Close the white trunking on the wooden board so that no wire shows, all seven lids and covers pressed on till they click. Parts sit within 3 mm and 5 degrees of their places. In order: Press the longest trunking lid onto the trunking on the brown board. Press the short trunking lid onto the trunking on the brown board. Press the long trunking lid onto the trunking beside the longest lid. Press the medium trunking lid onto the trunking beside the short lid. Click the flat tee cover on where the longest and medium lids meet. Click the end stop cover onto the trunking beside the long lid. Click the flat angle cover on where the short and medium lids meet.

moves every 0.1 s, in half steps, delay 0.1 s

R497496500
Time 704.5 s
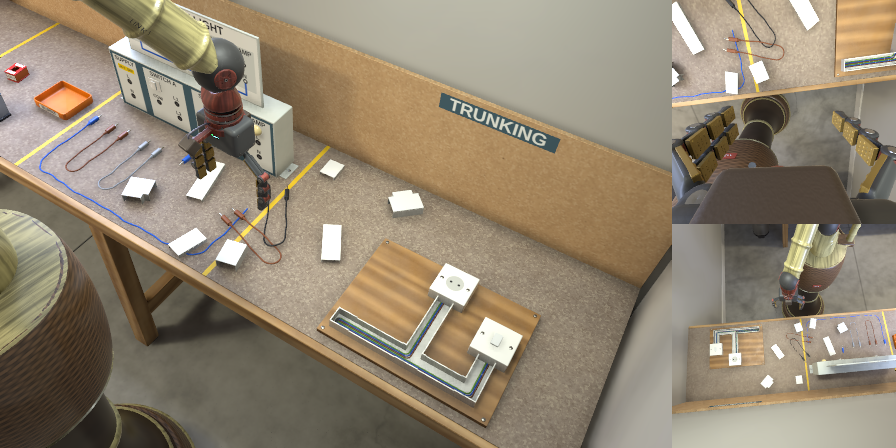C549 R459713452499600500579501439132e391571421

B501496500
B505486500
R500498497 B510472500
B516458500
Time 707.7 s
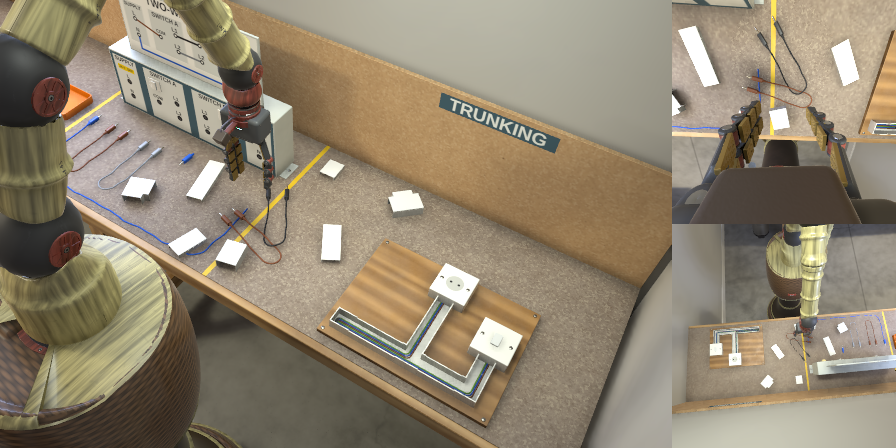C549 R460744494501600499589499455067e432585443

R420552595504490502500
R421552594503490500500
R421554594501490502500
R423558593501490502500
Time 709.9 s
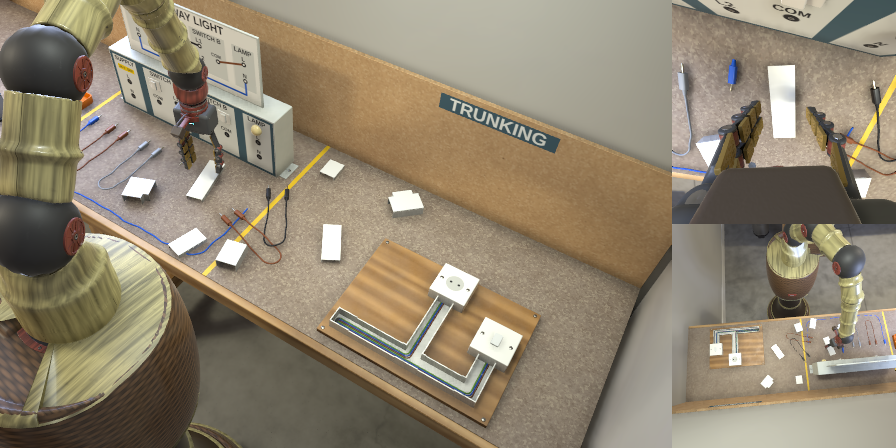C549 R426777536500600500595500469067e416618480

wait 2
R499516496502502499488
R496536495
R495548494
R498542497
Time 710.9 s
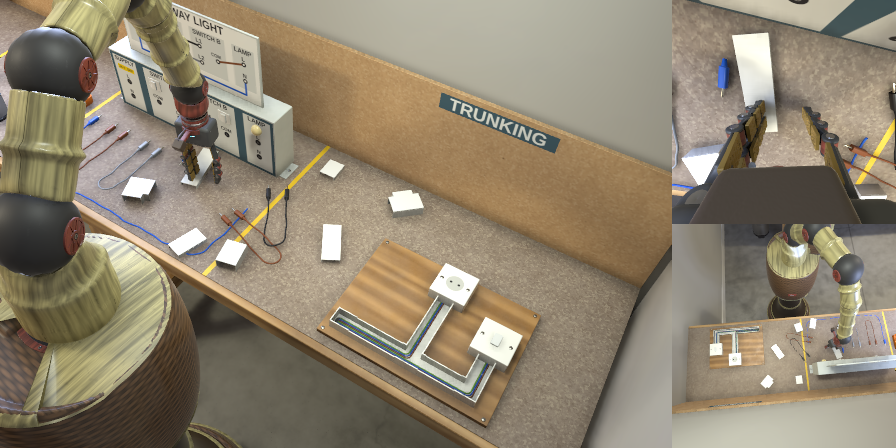C549 R425787536500600500595500468055e416626483

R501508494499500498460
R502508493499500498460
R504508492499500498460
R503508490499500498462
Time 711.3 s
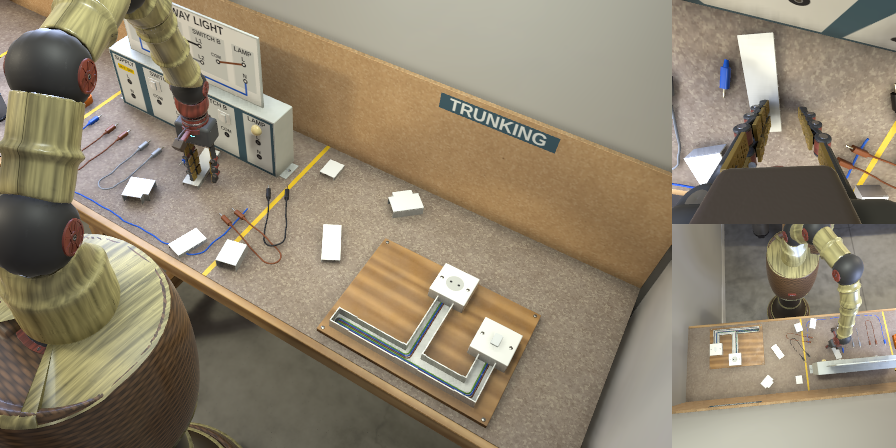C549 R425787536499600501595501468038e417626484

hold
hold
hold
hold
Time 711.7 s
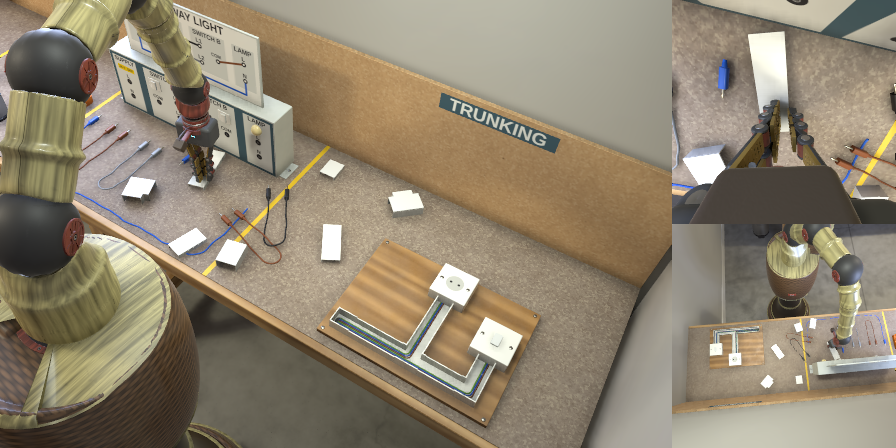C549 R425787536499600500595501468007e417627484

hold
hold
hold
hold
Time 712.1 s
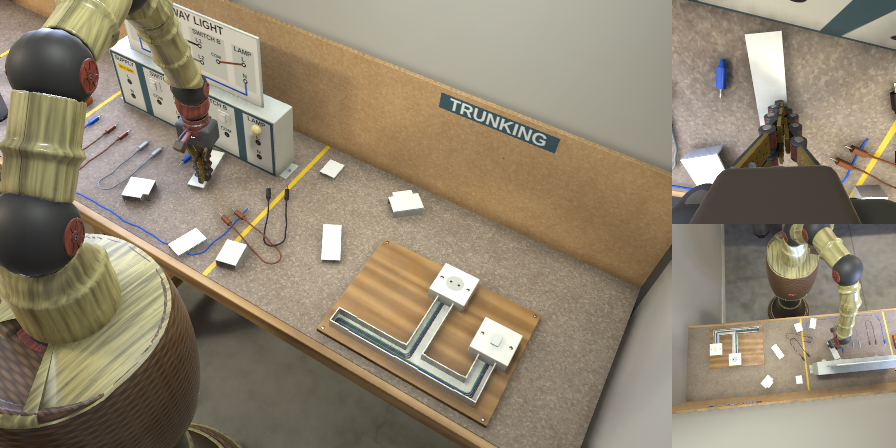C549 R425787536500600500595500468000e416627484

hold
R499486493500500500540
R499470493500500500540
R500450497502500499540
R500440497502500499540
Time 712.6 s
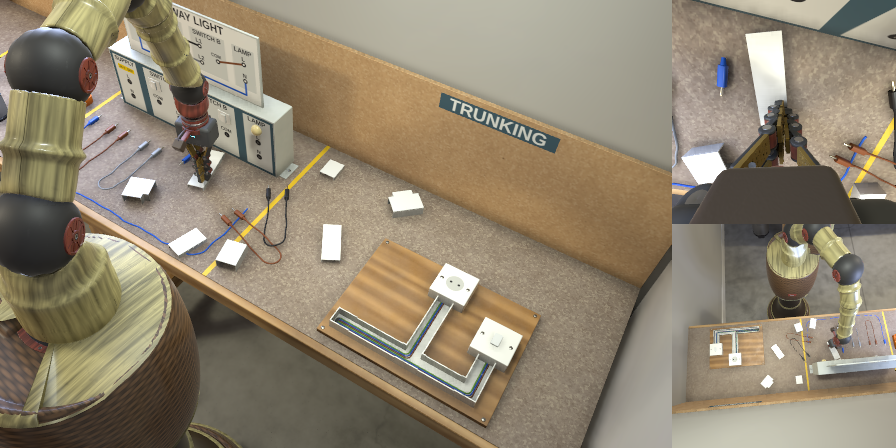C549 R425785536500600500595500468000e416625483

R500448497500500500540
R500464497498500501540
R500482497498500501540
R502492499500500500540
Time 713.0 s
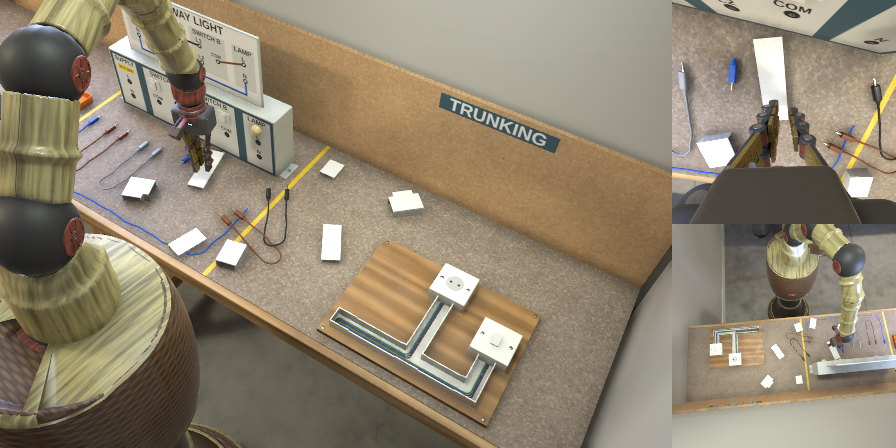C549 R425777535500600500595500468015e415618479

R500496497500500500539
hold
hold
hold
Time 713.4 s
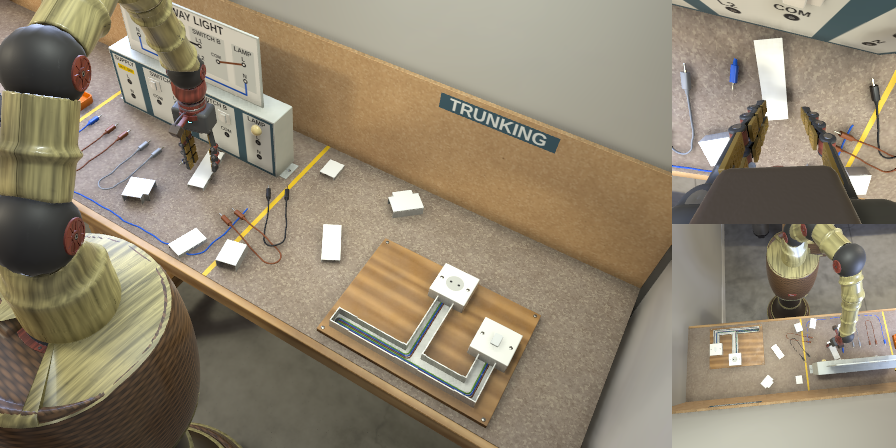C549 R425776536500600500595500468051e415617479

hold
hold
hold
R498502524500496500500
R494508548502494499494
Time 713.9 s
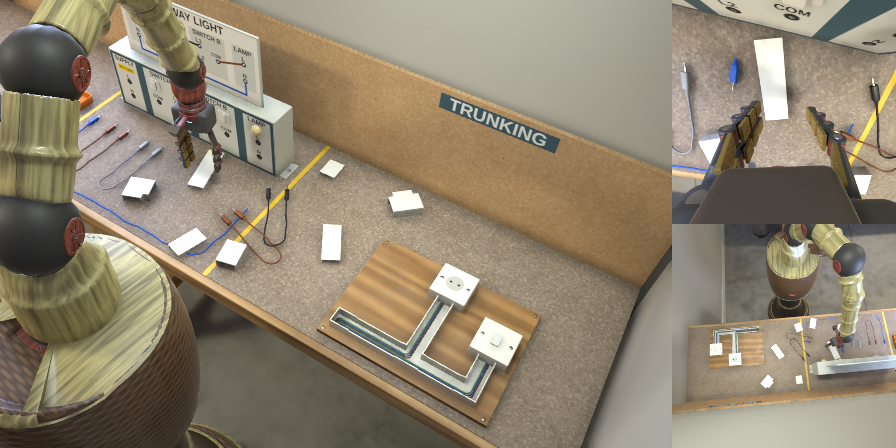C549 R425775536500600500595500468067e415617479

R493526553
R495540539500496500488
R498546517
R499538506
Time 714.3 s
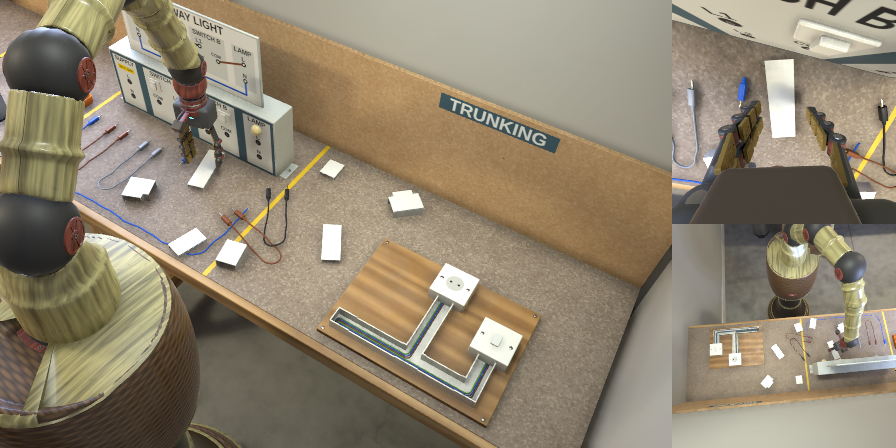C549 R424781545500600500596500471066e415625484

R499528496
R499516496
R500506497
hold
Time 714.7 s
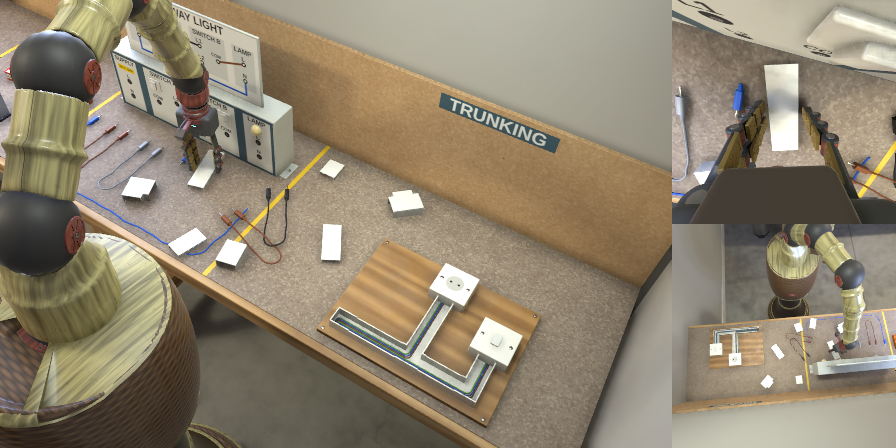C549 R424788546500600500596500472055e415631487

hold
R500496497500500500460
R500496497500500500460
R500496497500500500460
hold
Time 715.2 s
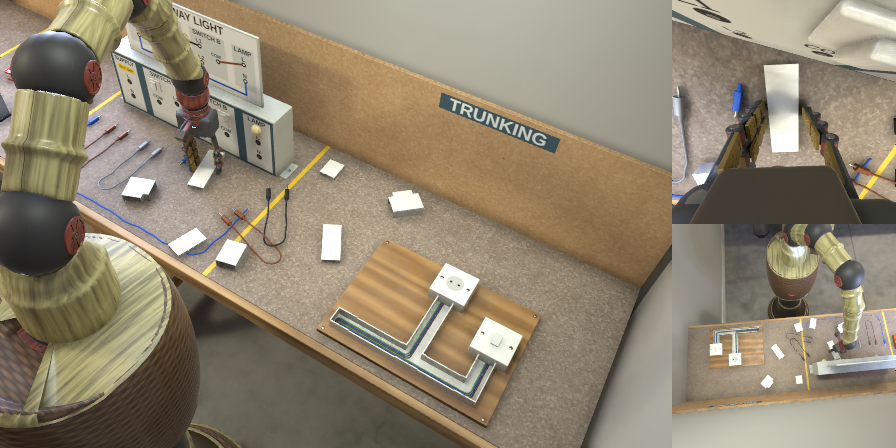C549 R424788546500600500596500472055e415632487

hold
R500496497502500499460
R500496497502500499490
R500496497500500500490
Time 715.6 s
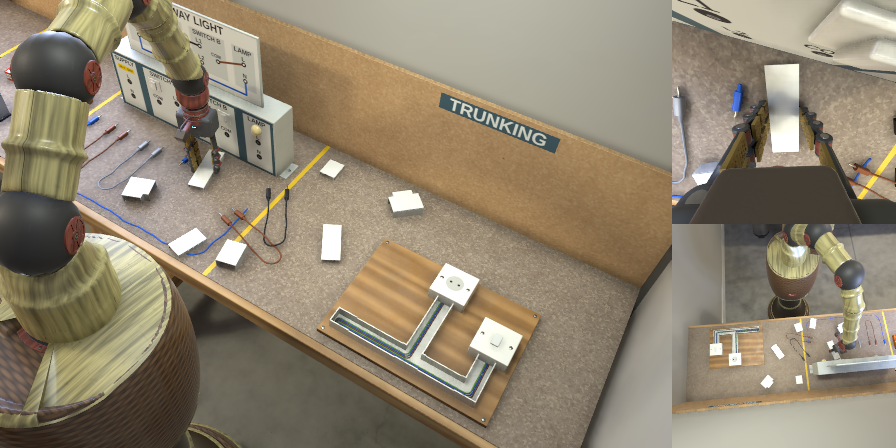C549 R424788546501600500596500472045e415631487

R500498497500500500490
hold
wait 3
R500478497
R498456494
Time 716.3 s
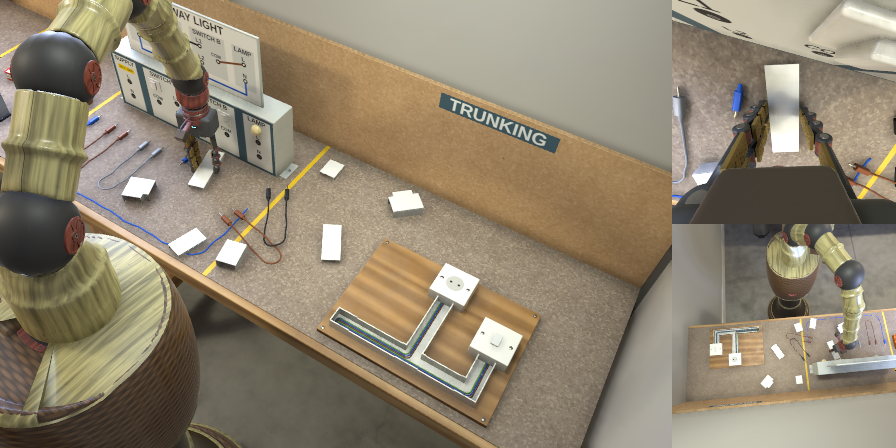C549 R424788546500600500596500472044e415632487

R490422480
R480402458500502500500
R472404428498504501500
R471424401498504501500
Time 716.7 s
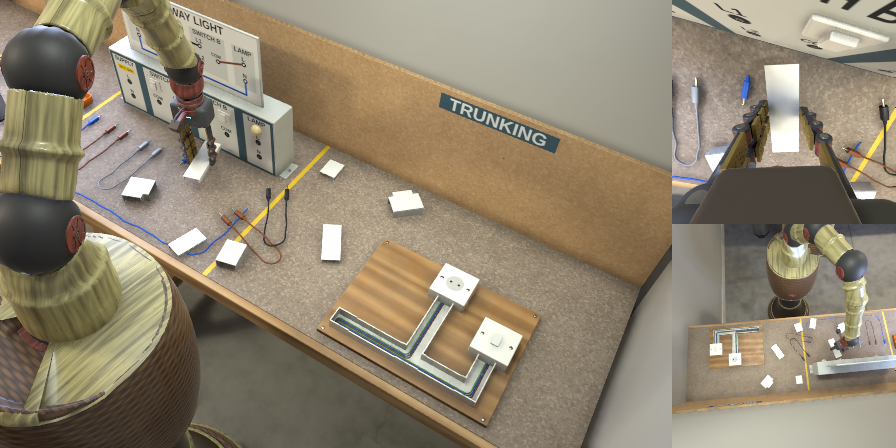C549 R422776543501600501596500471044e413620481

R489452382498504501500
R513470376498504501500
R545484379496506501500
R568492389496506501500
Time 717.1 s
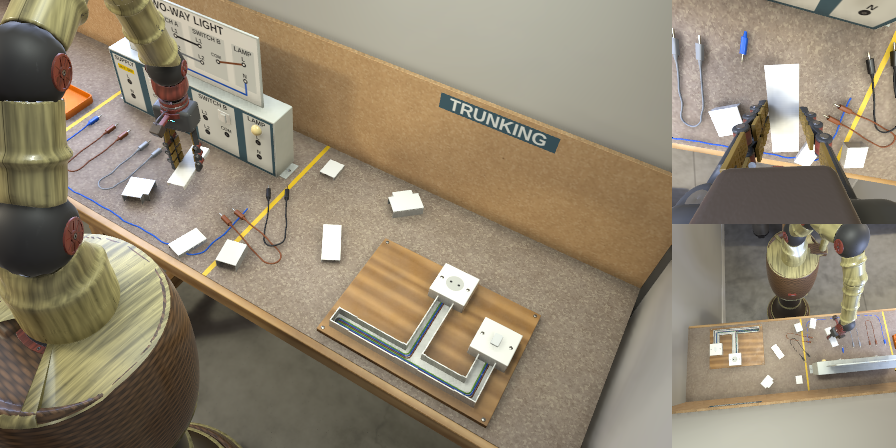C549 R419765522500600501595500469044e412604469

R588496401497506500500
R600498410497506500500
R607498417497506500500
R612496426499506498500
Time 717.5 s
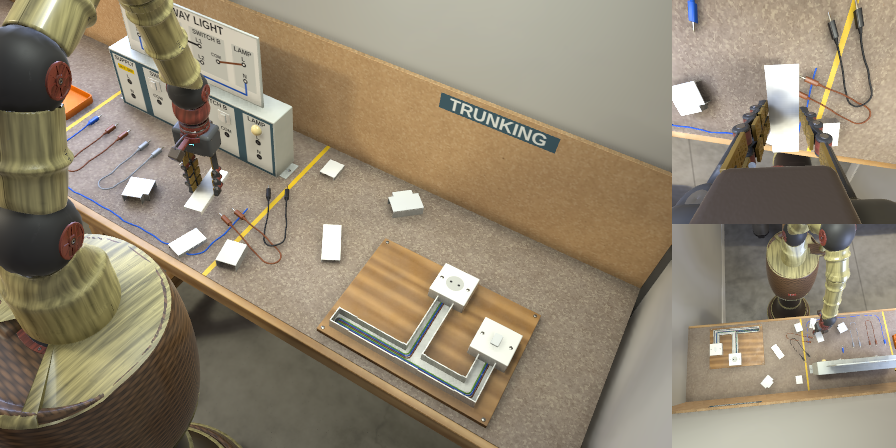C549 R435764502499600500594501465044e423599460

R616496430499506498500
R619498435499506498500
R621498437498506497500
R621498441498506497500
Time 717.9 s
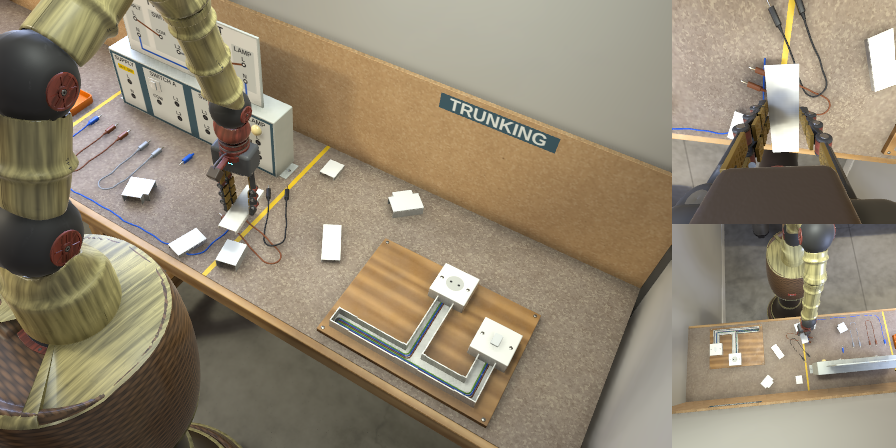C549 R454764489499600500592501461044e437598452

R623498443498506497500
R623498443497506500500
R624496441499506498500
R624496441499508498500
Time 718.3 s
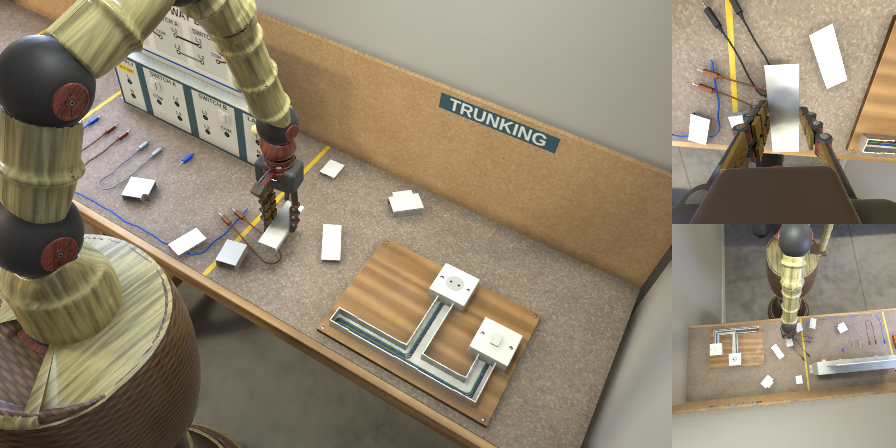C549 R481764477499600499590501457044e452600444

R623498440
R621498441498506497500
R621496441498506497500
R620496439499506498500
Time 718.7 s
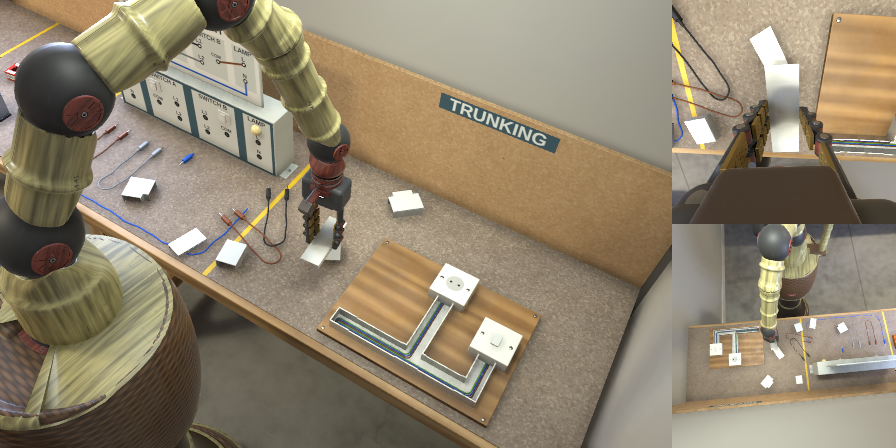C549 R505764465498600499589501453044e465603436

R618496436499506498500
R615498433499506498500
R613498430498506497500
R610498427499506498500
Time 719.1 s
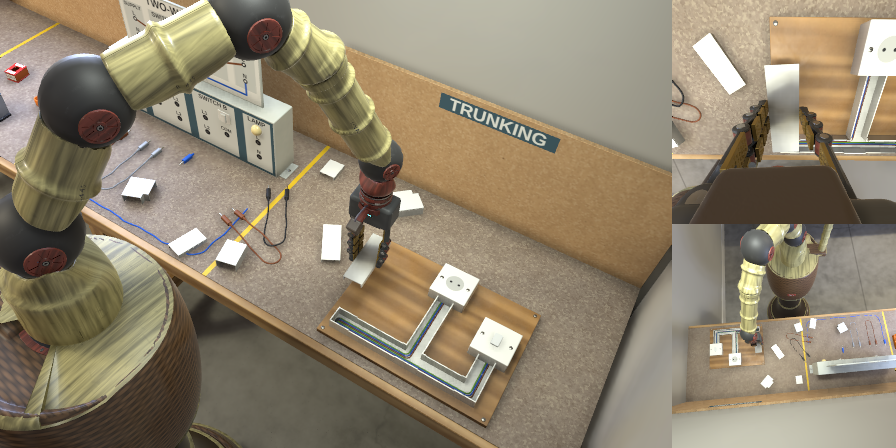C549 R526764455498600499587501450044e476608427

R604504422
R600510417499504498500
R589522416
R575532421498504497500
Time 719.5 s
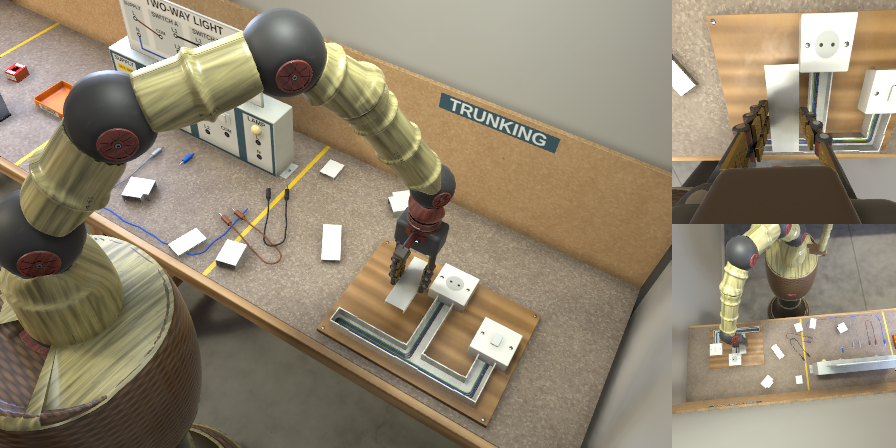C549 R550765438498600499585501447044e487616417

R547538443
R524534469
R505520491
hold
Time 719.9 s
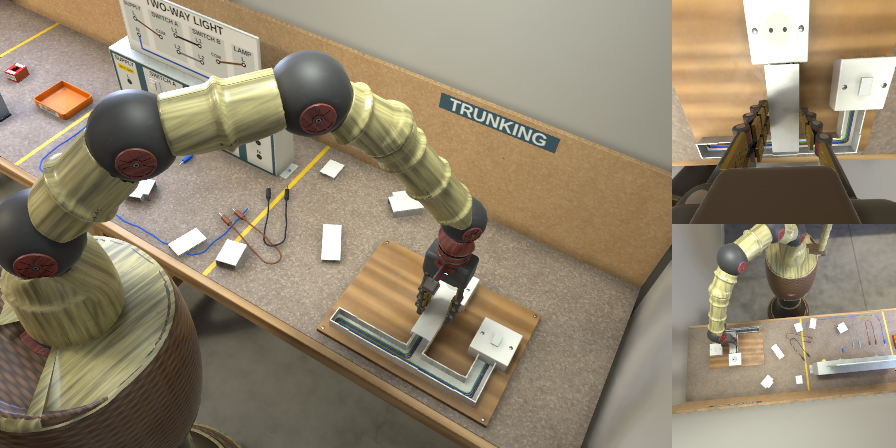C549 R561772426498600498584501445044e494624411

hold
hold
hold
hold
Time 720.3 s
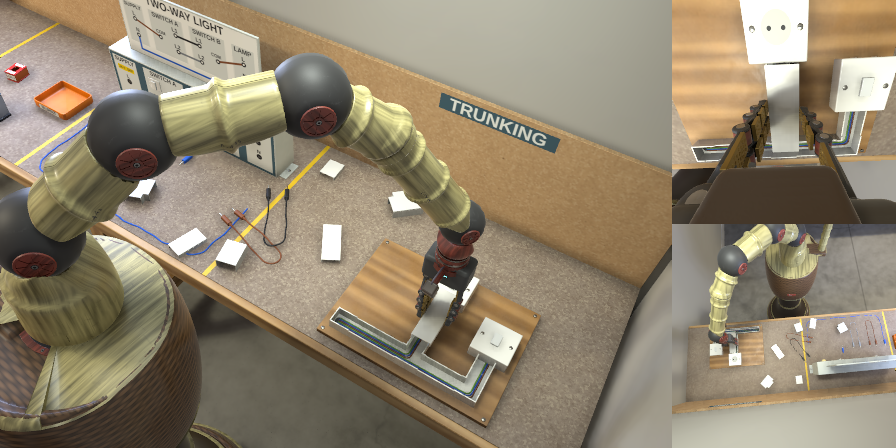C549 R562774426499600497584500446044e495625411

hold
R494496502
hold
hold
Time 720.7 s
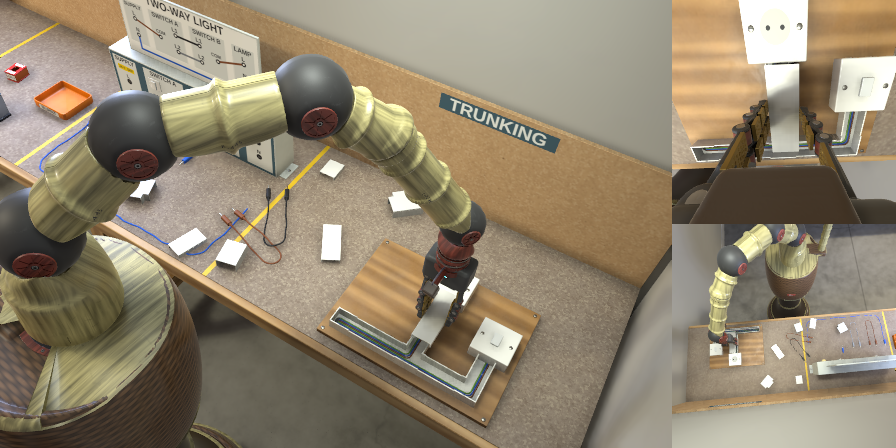C549 R562774426499600498584500446044e495625411

hold
R493502501500500503500
R490508500
R490514500
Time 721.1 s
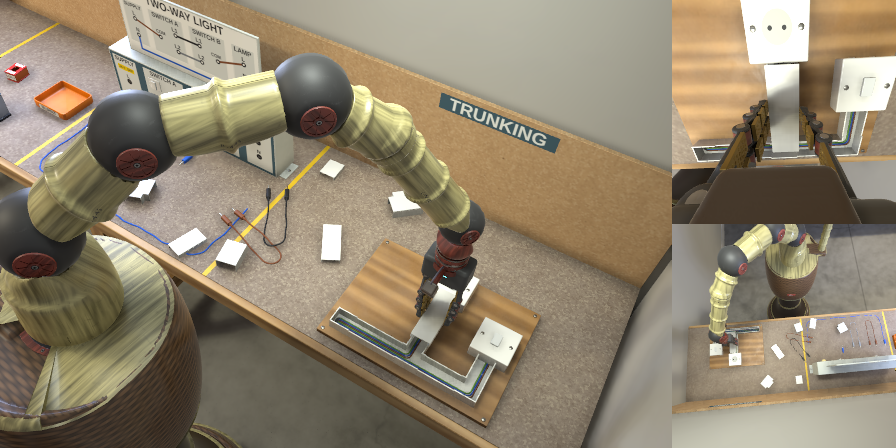C549 R561774426498600497584500446044e495626411

R496514501500500500500
R496518501
R498518501
R497516500
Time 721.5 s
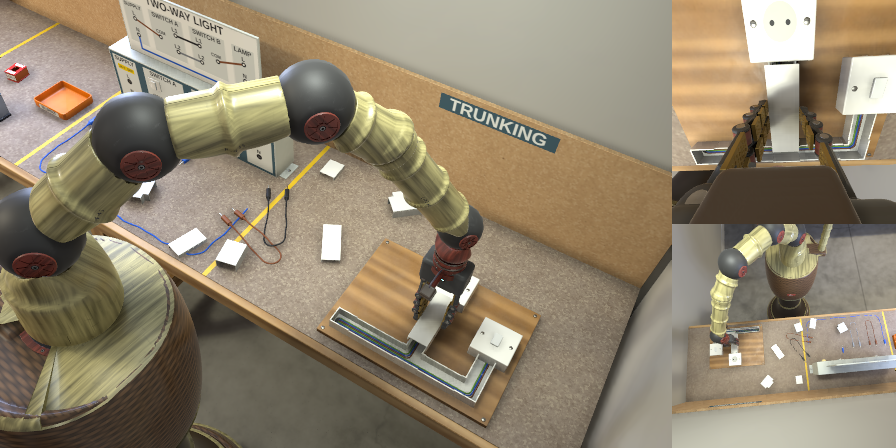C549 R560778426497600497584501446044e496628412

R497512500
R497506502
R501502504502500499500
R498500501503500498500
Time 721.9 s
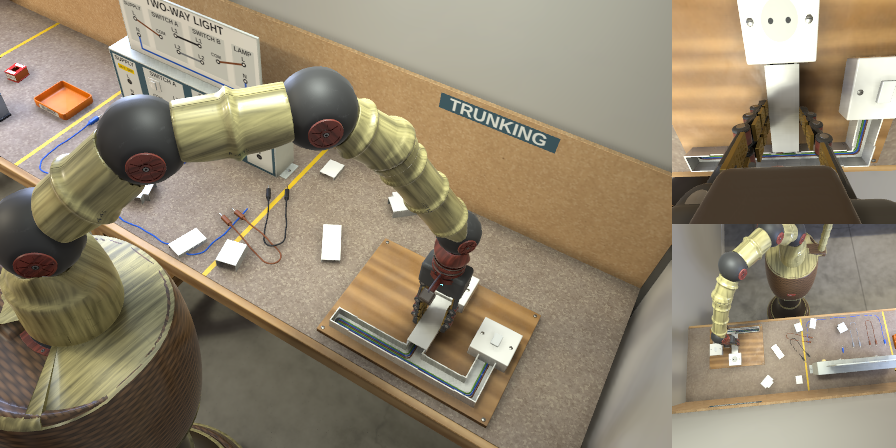C549 R560781427497600497584501446044e497631412

R497502500505500496500
R497508500503500498500
R497512500503500498500
R497518500
